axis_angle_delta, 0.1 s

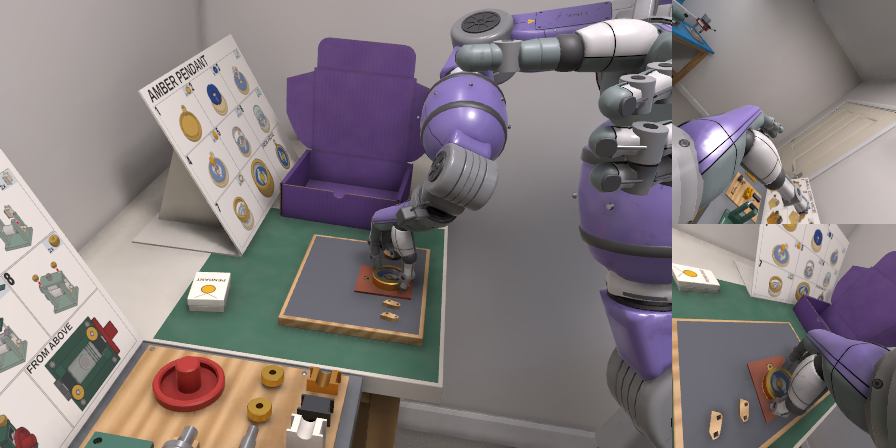R 443 -121 37, 0 0 -100, 53 -85 0, 30, tips 13 15 124, 16 76 126, 7 44 72, -10 40 64. L 434 349 458, 93 36 -2, 36 -93 -3, 96, tips 15 12 123, 21 -106 124, 4 -106 125, -13 -107 122. Base. Camera 536 660 540, -1 -88 -48, -100 -2 5

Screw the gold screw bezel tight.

right position: 0.0 0.0 -0.1; rotation: 0.01 0.00 -1.00 5.8; gripper: 1.5; thumb: 0.4 1.9 -0.3; index: 0.1 -1.8 -0.4; middle: 0.0 0.0 -0.3; ring: 0.0 0.0 -0.3
left position: 0.0 0.0 0.0
base: 0.0 0.0 0.0
